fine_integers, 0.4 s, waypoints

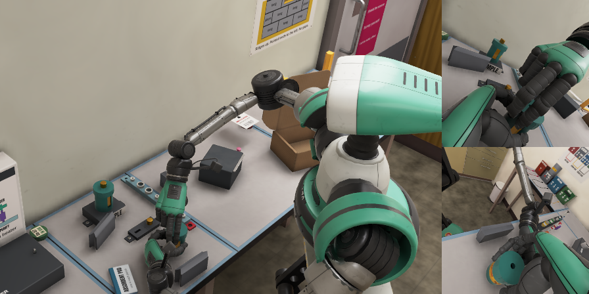R 390 -152 81, -1 -1 -100, 11 99 -1, 72, tips 15 3 124, 24 90 125, 7 90 125, -10 41 66, -22 39 59. L 391 -150 39, -54 -78 -30, -82 57 0, 44, tips 15 -16 124, 23 -75 126, 6 -76 125, -10 -43 56, -22 -42 51. Base. Camera 345 1024 1220, -3 -81 -58, -100 -3 9
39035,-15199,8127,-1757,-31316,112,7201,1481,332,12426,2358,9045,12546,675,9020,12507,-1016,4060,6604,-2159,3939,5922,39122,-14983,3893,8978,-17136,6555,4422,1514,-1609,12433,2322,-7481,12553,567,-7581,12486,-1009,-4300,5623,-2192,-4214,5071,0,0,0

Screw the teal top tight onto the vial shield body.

38946,-15116,8181,12097,-28986,92,6655,1481,783,12425,2358,8695,12546,676,8670,12507,-1027,4074,6526,-2155,3889,5966,39103,-14967,3900,9016,-17190,6497,2940,1928,-6107,10733,2125,-5119,11883,525,-5376,11755,-1036,-4256,5702,-2146,-4132,5099,-18,-6,-4
